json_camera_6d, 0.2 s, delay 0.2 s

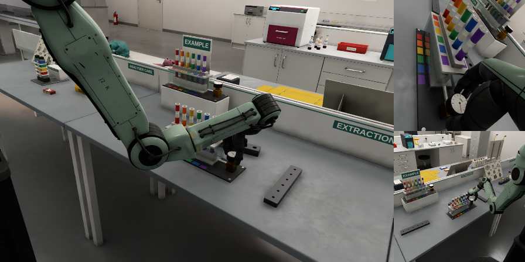R 130 87 985, -5 89 46, -25 -45 85, 50, tips 19 21 149, 31 91 150, 8 91 149, -13 48 80. Base. Camera 587, 5 -89 -45
{"arm": {"position": [0.130, 0.087, 0.985], "rotation": [-0.966, 0.073, -0.248, -0.254, -0.453, 0.855], "gripper": 0.050, "thumb": [0.019, 0.021, 0.149], "index": [0.031, 0.091, 0.150], "middle": [0.008, 0.091, 0.149], "ring": [-0.013, 0.048, 0.080]}, "base": [0.000, 0.000, 0.000]}

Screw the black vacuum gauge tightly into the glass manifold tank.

{"arm": {"position": [0.128, 0.085, 0.984], "rotation": [-0.963, 0.076, -0.258, -0.264, -0.454, 0.851], "gripper": 0.045, "thumb": [0.019, 0.025, 0.149], "index": [0.031, 0.087, 0.150], "middle": [0.008, 0.088, 0.149], "ring": [-0.013, 0.049, 0.079]}, "base": [0.000, 0.000, 0.000]}
